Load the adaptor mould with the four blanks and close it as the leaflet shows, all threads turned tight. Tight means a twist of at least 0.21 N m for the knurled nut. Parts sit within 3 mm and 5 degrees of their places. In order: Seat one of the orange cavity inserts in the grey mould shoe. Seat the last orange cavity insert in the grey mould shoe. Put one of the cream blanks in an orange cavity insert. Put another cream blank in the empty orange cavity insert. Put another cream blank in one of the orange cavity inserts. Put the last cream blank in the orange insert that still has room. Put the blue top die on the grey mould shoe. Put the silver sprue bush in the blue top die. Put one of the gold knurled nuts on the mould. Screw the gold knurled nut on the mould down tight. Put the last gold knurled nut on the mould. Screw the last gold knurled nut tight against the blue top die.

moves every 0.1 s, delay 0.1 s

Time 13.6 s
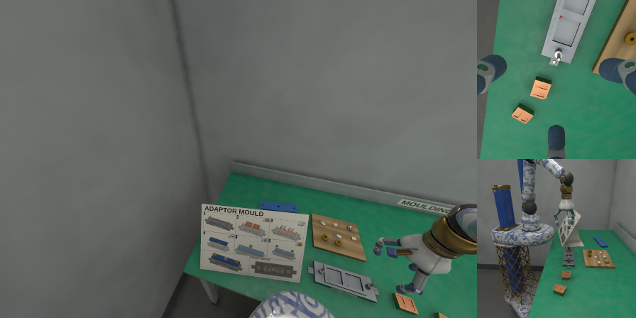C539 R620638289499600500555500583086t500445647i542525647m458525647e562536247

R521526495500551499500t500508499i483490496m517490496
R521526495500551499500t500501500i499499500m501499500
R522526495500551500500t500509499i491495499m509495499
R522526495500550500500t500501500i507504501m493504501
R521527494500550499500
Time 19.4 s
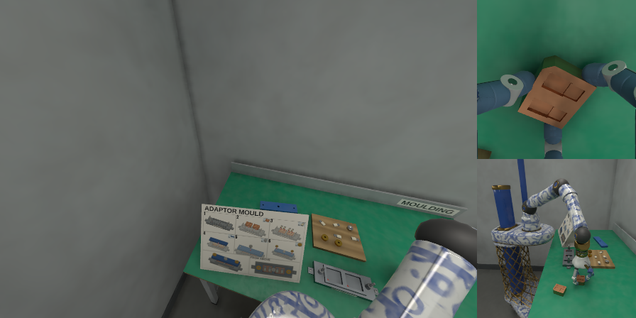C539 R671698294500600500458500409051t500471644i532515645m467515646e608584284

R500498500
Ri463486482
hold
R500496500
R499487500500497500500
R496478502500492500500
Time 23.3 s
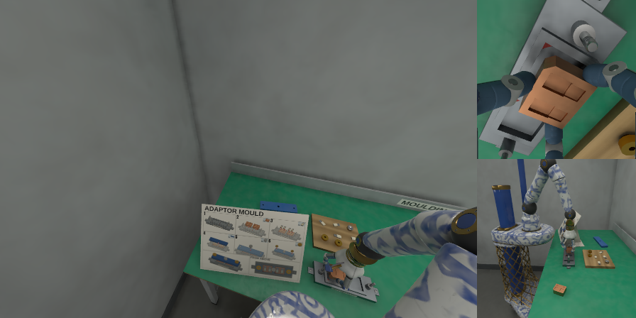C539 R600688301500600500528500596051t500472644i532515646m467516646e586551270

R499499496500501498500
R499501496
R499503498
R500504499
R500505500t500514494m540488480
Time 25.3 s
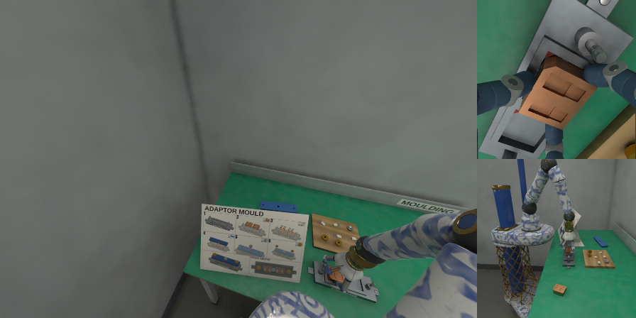C539 R599691300498600502529499596051t500472644i532516646m467516645e588553271

Ri459490480
Rm540489482
R500499500
Ri460490480m540490482
Rm541489481
Ri459490479
Rt500511496
hold
Ri460490480m540490481
hold
Rt500510496i461489480m539488481
R500500500t500505498i481493493m519493494
Rt500499500i500500501m500500501
Ri501501500m499501500
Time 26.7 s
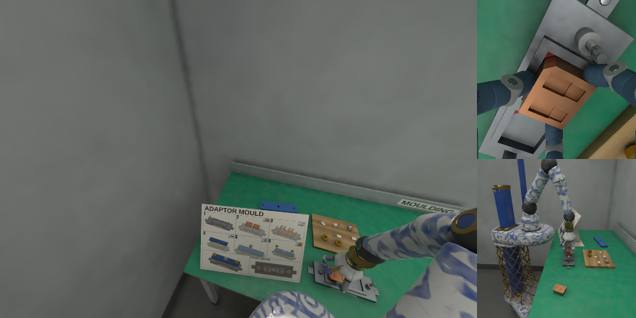C539 R599692300498600501529499596052t500471644i533516646m467516645e588553271

Rt500499500i501501500m499501500
Rt500498500i501501500m499501500
Rt500497500i502502500m498502500
Rt500497500
hold
Rt500495501i500501500m500501500
Rt500494501i499501500m502501500
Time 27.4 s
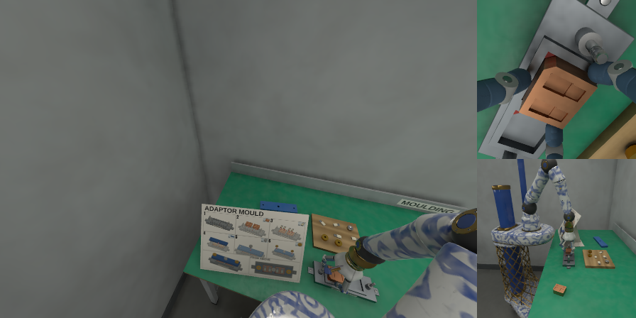C539 R599692300498600502529499596061t500467645i536518646m463519646e589553271

R500497500t500494501i499502500
R500493500t500496501
R500489501m501501501
R501486504
R501489505
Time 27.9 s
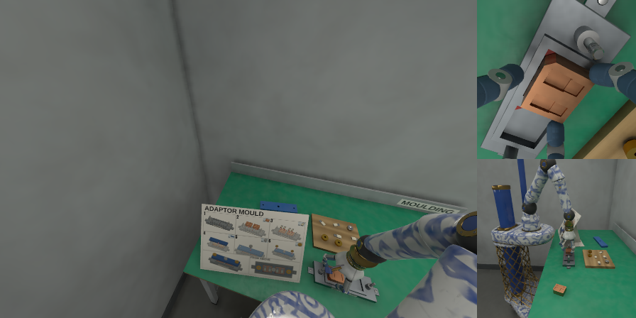C539 R599689300498600502530499596066t500459646i535520646m464520646e587552269

hold
hold
hold
Rt500506501i495497501m505497500
Rt500511501i490495501m510494500
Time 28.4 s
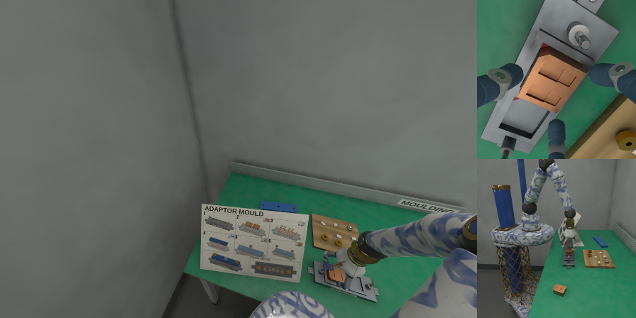C539 R600686301498600502529499596065t500459646i535520646m465520647e586550268

Rt500512500i490494500m511494500
Rt500505499i495497499m505497499
Rt500515495i483490493m517490493
Rt500501500i498499500m502499500
Rt500510497i487493495m513492495
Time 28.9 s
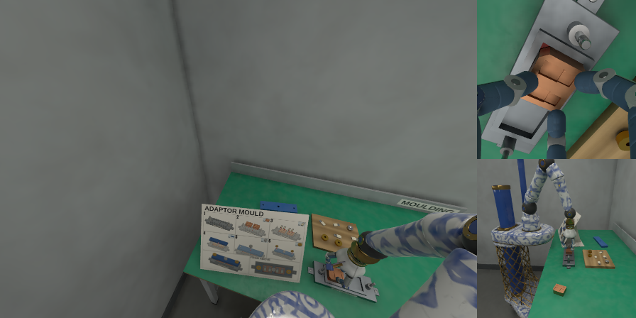C539 R600686301498600502530499596029t500477645i519511644m481511644e586550268

Rt500496502i504502503m496502503
R500501500i504502502m495503502
R500503500i507504503m493504503
R500506500
R500508500
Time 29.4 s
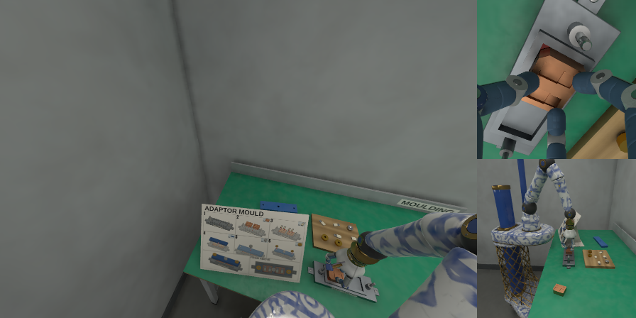C539 R600687301498600501530499596035t500474646i522513646m478513646e587551268

R500509500
R500511500
R500510500m499501501
R501509501t500499501
R501509501501500500500t500504499i494496498m505497499
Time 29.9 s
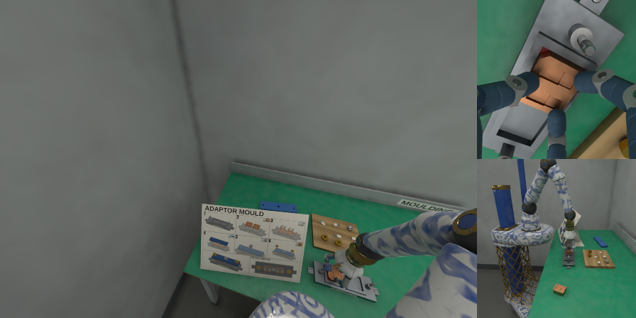C539 R600689301498600501530499595036t500474646i523513646m478513645e588552271

Rt500511497i485492494m513492495
Rt500517493i478488488m521488489
Rm517490491
R501499503t500506498i494497497m506496497
R501488504t500490503i514509506m487508506
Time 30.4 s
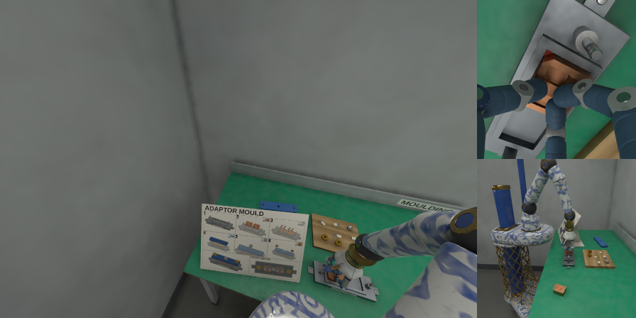C539 R600690301498600501530500595004t500483642i506502637m494502638e588553272

R509478497500496499500t500472506i530519509m471518508
R522472488499491498500t500469505i533520507m468520507
R538475483499486498500
R548481479499482499500t500491500
R554485475500479500500
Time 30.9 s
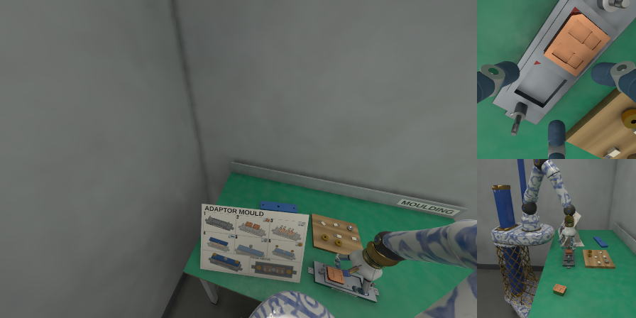C539 R611679296500600500515500599073t500455647i538522646m462522647e586548261

R555487474500478500500
R556488474500476500500m499500500
R555489475500474500500
R556492475500473499500
R556497475500474499500
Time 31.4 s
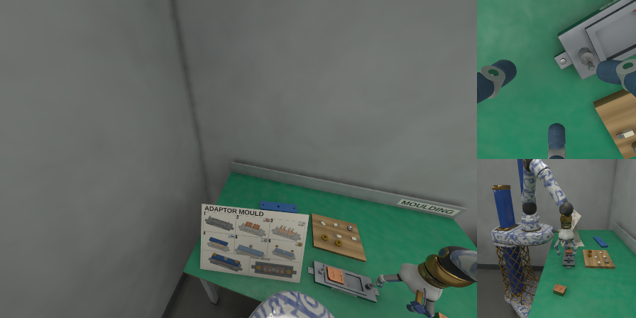C539 R640673282499600500472499596078t500453647i541524646m460523647e597551245

R556505476500474499500
R556512477500475499500
R553519479500477499500
R549525481500479499500
R543527484500482498500
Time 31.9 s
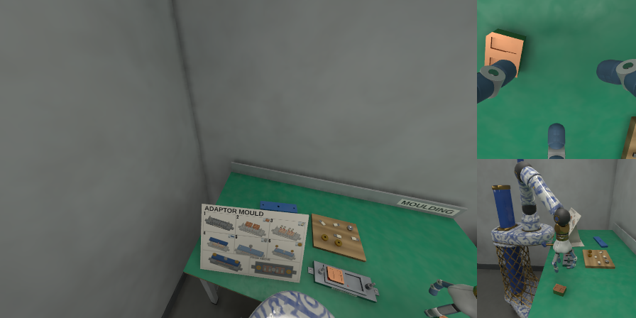C539 R669678270499600500433499575078t500453647i541524646m460523647e613564235

R535526487500486498500
R525522491500490499500
R515519496500494499500
R507513499
R502506501
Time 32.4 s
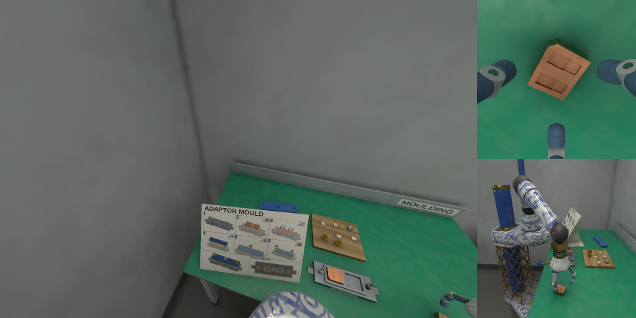C539 R682690264499600500420499560078t500453647i541524646m460523647e623581232

hold
hold
hold
hold
R498508497500499500500
R496516495e503507495
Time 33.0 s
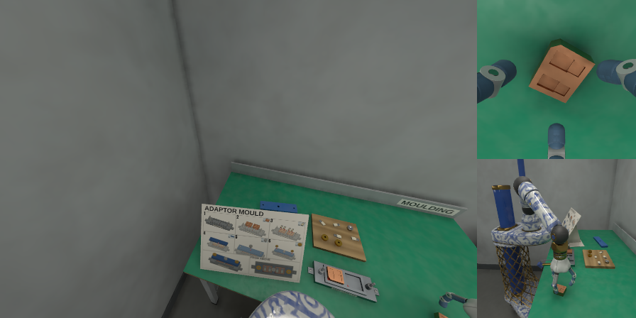C539 R683690264500600500420500560078t500453647i541524646m460523647e624582232

R497519496e504510496
R498516499e504509499
R499510500
hold
hold
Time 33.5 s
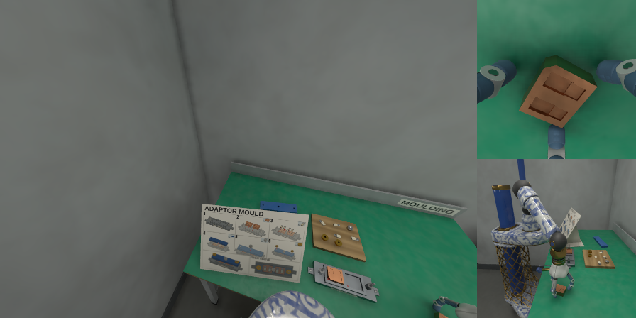C539 R682698263500600500420500559078t500453647i541524646m460523647e626586231

Rt500503500i498499500m502499500
Rt500508500i493496500m507496500
Rt500512500i490494500m510494500
Rt500512500i490494500m510494500
Rt500507500m503498500
Rt500504498i491496498m509495497
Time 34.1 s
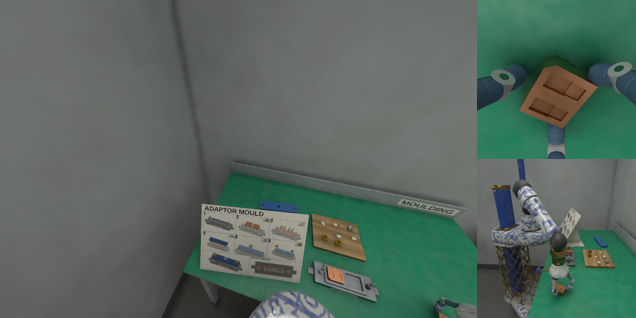C539 R682698263500600500420500560060t500464647i534519647m466519647e626586231

Rt500512495i478489492m523488491
Rt500522490i466482483m535482482
Rt500523490i464481481m538481481
Rm537482481
Ri464485482m537484482
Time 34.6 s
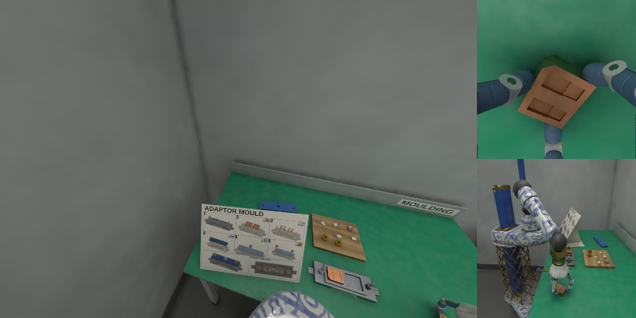C539 R682698263500600500420500560051t500471644i533515646m467515646e626586231

hold
Ri463486482m536485482
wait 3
R499498500
hold
hold
R500498500i463487482m537486482
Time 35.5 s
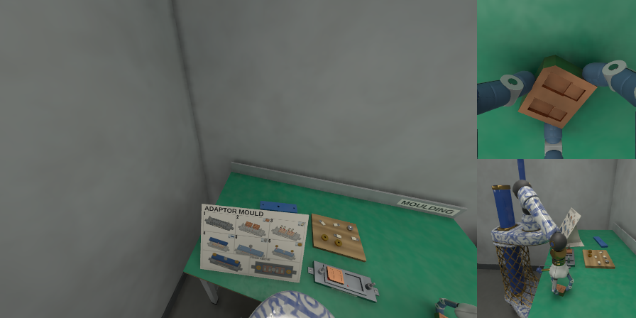C539 R681698263500600500420500560051t500471644i533515646m467515646e625586231

hold
R500492500
R500482500500502500500
R497469501500506500500
R491458504500511500500
R478455510500517500500t500519492i462487481m538486481
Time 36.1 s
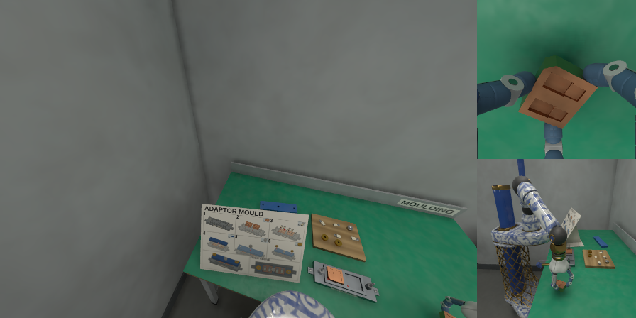C539 R681690263500600500423500564051t500472644i533515646m467515646e623581231

R461465518499521500500
R448478525499525500500
R443487527500527501500
R443491527500528501500
R443493527500529501500
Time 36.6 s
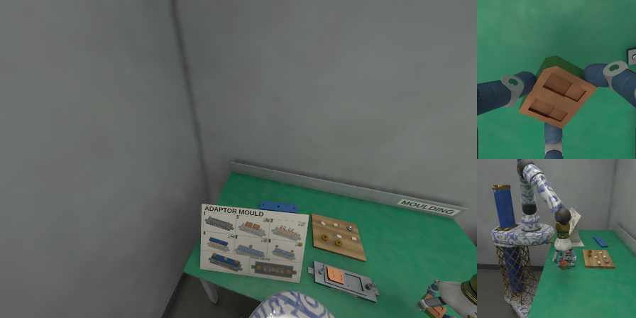C539 R658676274501600500457501590051t500472644i532516646m467515646e609561238

R442493528500529501500
R442493527500528501500
R443497527500526501500t500517492i461486480m539486480
R445504526500524501500
R454513522500521501500
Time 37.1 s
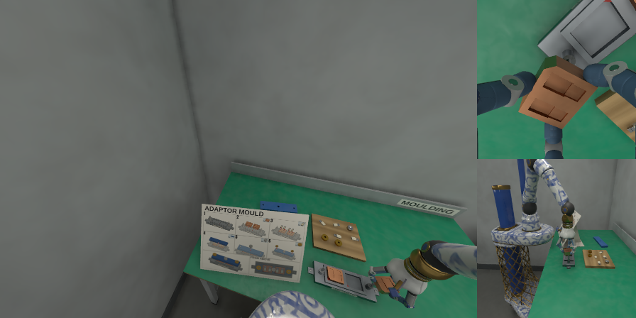C539 R628674289501600500505500600051t500472644i532516646m467515646e593549251

R468523515500517501500
R482527508501512501500
R492524503501507501500
R498515501500503500500
R500505500500501500500t500516493i460487480m540487480
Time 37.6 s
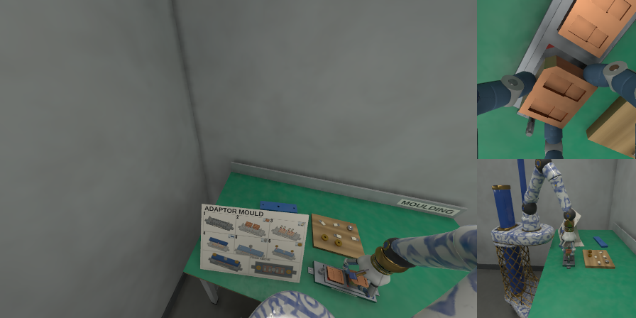C539 R616686294500600500529500596051t500472644i532516646m467515646e592552262

hold
hold
hold
R500502499501500499500
R500505499502500499500
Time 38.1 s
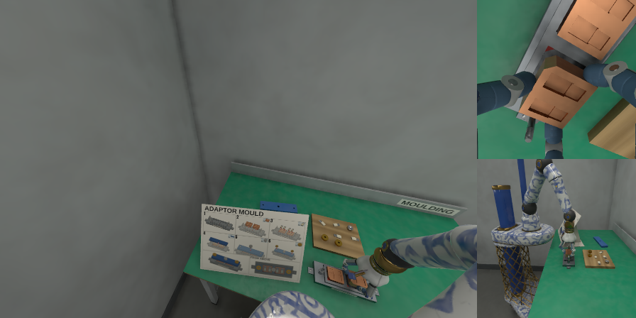C539 R616687295500600500529500596051t500472644i532516646m467515646e593553264

R500506499t500516494m539488481
R500506499
R500506499
R500505500500500499500
R500502500
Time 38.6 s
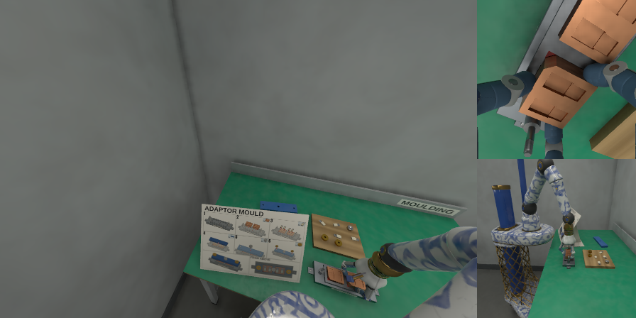C539 R617691294501600502529498596051t500472644i532516646m467515646e595555265

Rt500515494i460488480m540488480
hold
hold
R500499500
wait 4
Rt500514494i460489480m540489481
hold
hold
R500500500t500510496i470490488m530490488
Rt500503499i491497498m509497498
Rt500499500i501500500m500500501
Rt500499500i501501500m499501500
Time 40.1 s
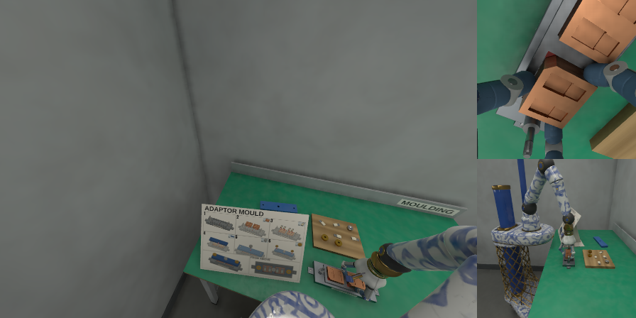C539 R617691294502600502529498596053t500471644i533516646m466516646e594555266

Rt500498500i501501500m499501500
Rt500498500i501501500m499501499
Rt500496500i503502500m498502500
Rt500497500
Ri503503500m499501500
Rm501499500
R500499500i503503500
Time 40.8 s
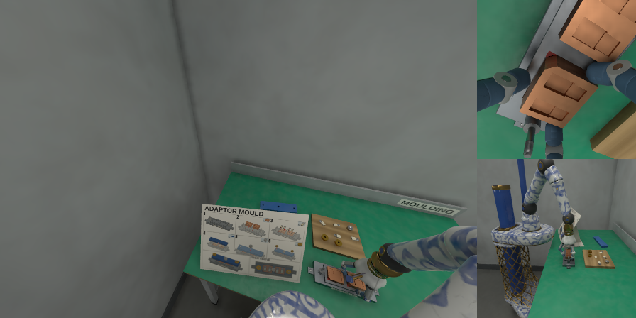C539 R617691294502600502529498596061t500466645i535518646m463518646e595555266

R500495500i504502501
R500490501
R500487503
R501487505t500497501i498500500m500501500
R501492504t500495501i497500500m500502500
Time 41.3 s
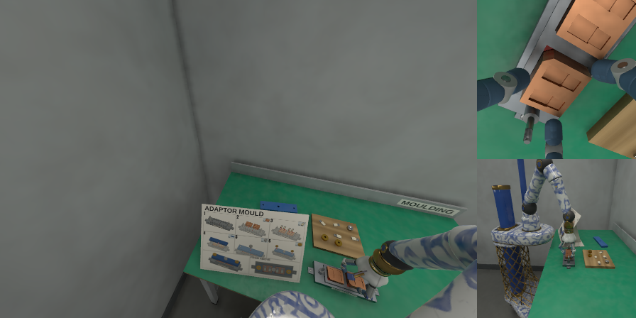C539 R617687295502600502529498596062t500466645i539520646m464517646e593553264

Rt500495501m500503500
R500500500t500496501i498500500
Rt500502501i497500500m503500500
Rt500508501i493497500m508496500
Rt500511500i490495500m510495500
Rt500510500i490494500m510495500
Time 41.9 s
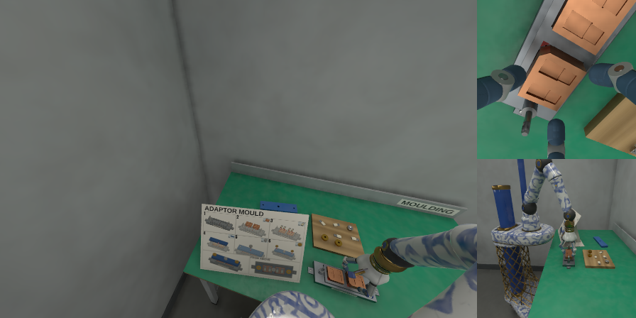C539 R617686296502600502529498596060t500464646i534519646m467519646e592552263

Rt500505500i496498500m504498500
Rt500503500i496498500m504498500
Rt500504499i495497499m505497499
Rt500513495i483490493m517490493
R500500500t500502499i497498499m503498499
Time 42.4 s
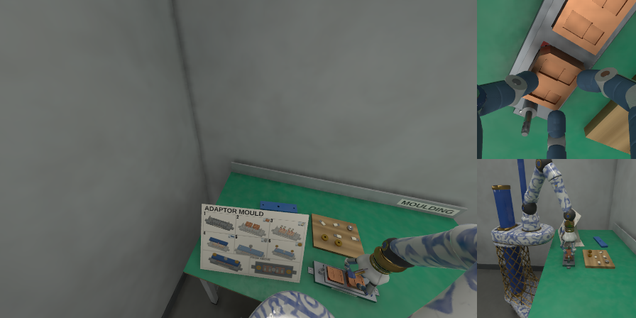C539 R617686296502600502529498596038t500474646i524514646m477514646e592552263

R500503500t500496502i503502502m496502502
R500505500
R500507500
R500509500
R501511500
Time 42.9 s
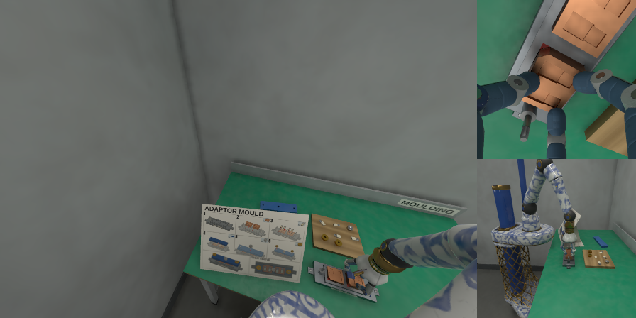C539 R617688296502600502529498596035t500475647i522513646m478513646e593553264

R501511500t500498500i502501500
R500510500m498501501
hold
Rt500499501i500499500m501499500
R500508500t500506499i491494497m510494496
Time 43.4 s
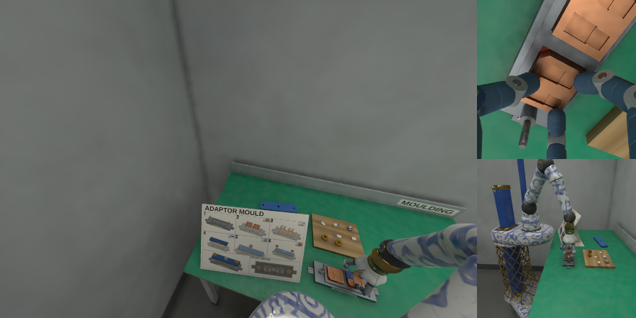C539 R617689296502600501529498596035t500475645i522513645m478513646e594554266

R500506500t500513495i482489492m519489491
R501499501500500501500t500518492i476486487m524486486
R501489502499500501500t500493504i508505504m491505504
R500477501t500487506m483510508
R499477500
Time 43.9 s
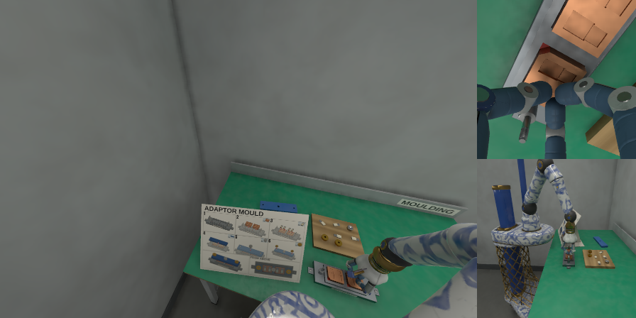C539 R617687296501600500529500596013t500482644i511506642m489506642e593553265

Rt500495501
R500497500t500499500
hold
hold
Ri501500500
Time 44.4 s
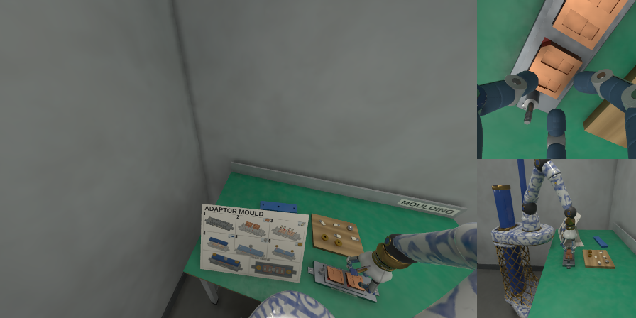C539 R617682296501600500529500596037t500473647i522513647m477513646e590550262

Rt500495502i506503502m495503502
Rt500478505i519511505m481511505
Rt500463504i535521503m465520503
Rt500457499i540523498m460523499
Rt500466495i531518495m469518495
hold
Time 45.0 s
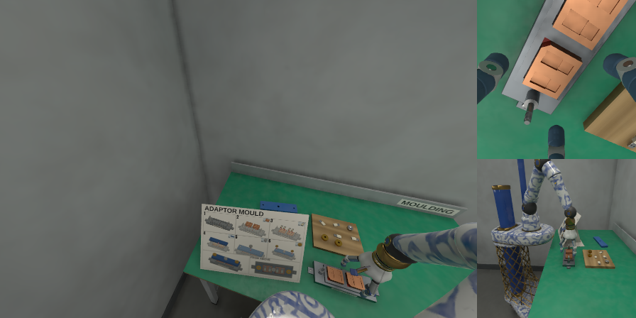C539 R617682296501600500529500596109t500438651i554531651m446531651e590550262

Rt500491497
Rt500497499
Rt500499500
Rt500504500i499499500m502499500
R500498500t500513500i494496500m507496500
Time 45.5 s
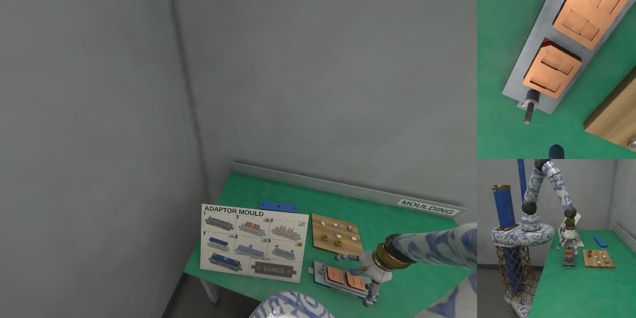C539 R617682296501600500529500596142t500418646i571541647m429541646e590550262

R500496500i490494500m511494500
R500494500t500510500i491495500m510494500
R501493501t500506500i491495500m510494500
R502493504t500505500i491495500m510494500
R504494507t500505500i491495500m510494500
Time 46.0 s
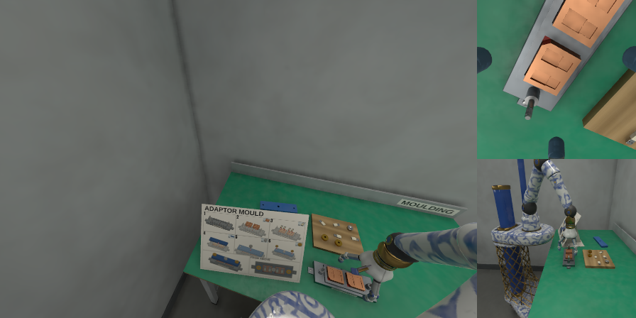C539 R617680296501600500529500596119t500433647i559534647m442533647e589549261

R506497509500499501500t500505500i491495500m510494500
R507499511t500507500i491495500m510494500
R508500512500499500500t500508500i491495500m510494500
R507500514500499500500t500508500i490495500m510494496
R508501515500498500500t500508500i490494496m510494492
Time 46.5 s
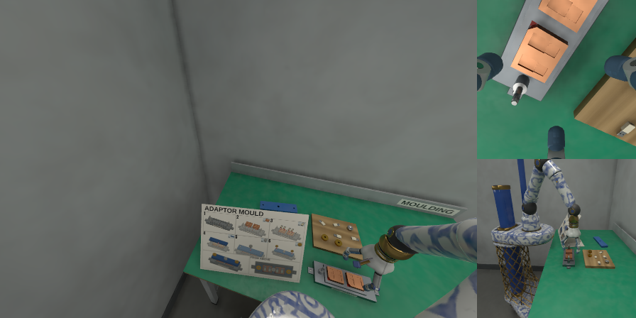C539 R620678301500600500528500596090t500442647i545526647m457524647e590551262

R509502516t500508500i490494492m511494488
R510503516501498500500t500508500i490494489m510494490
R510503517t500511494i490494489m510495493
R509504516500498500500t500512490i490494493m509495497
R509504517500498499500t500512488i491495497m506497499
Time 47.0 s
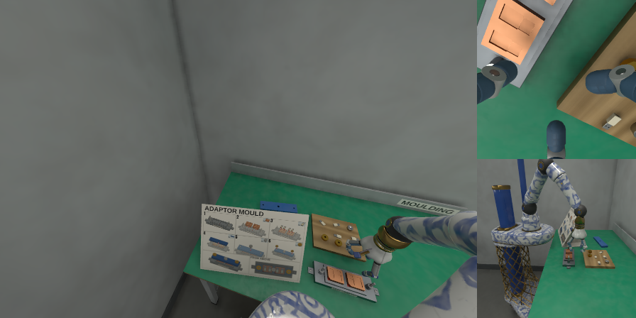C539 R625680309500600500525500597056t500456646i529517636m474515634e594555266

R510504517500498499500t500512491m505497500
R510504516500498500500t500509495i495497499
R510505516501498500500t500507498
R509505516501498500500t500505500i498499500
R509504516500498500500t500504500
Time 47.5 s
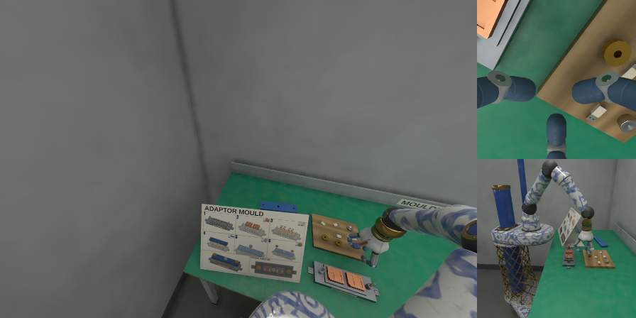C539 R630682318500600500521500598031t500473633i519511633m481511633e598561271

R509504517500498500500t500503500
R509505516500498499500t500505498i497498498m504498498
R509505515t500501500i499500500m501500500
R508504514501499500500t500501500m499500500
R508504514501498500500m498501501
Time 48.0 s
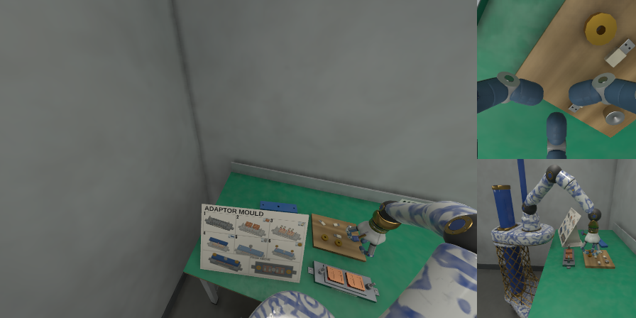C539 R635684326500600500518500598024t500479632i517510632m484510632e601567276

R508504513i501500500
R507504512
R506504511500499500500
R506504510
R505505509500499500500
